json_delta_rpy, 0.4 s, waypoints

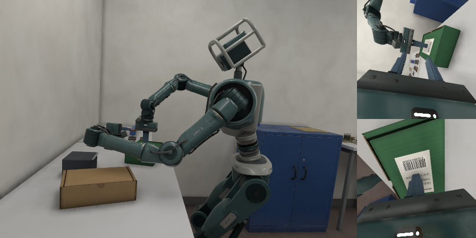R 469 -5 81, 1 0 -100, 100 6 1, 0. L 502 170 154, -23 -96 -13, 1 13 -99, 51. Base. Camera 89 1140 379, 18 -98 -12, -98 -19 8

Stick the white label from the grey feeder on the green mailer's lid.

{"right": {"position": {"x": -0.5, "y": 9.1, "z": 11.4}, "rotation": {"roll": 0.0, "pitch": 0.2, "yaw": 0.0}}, "left": {"position": {"x": 1.6, "y": 2.7, "z": 0.4}, "rotation": {"roll": -0.3, "pitch": 0.3, "yaw": -0.4}}, "base": {"forward": 0.1, "left": 0.2, "turn_left": 0.0}}
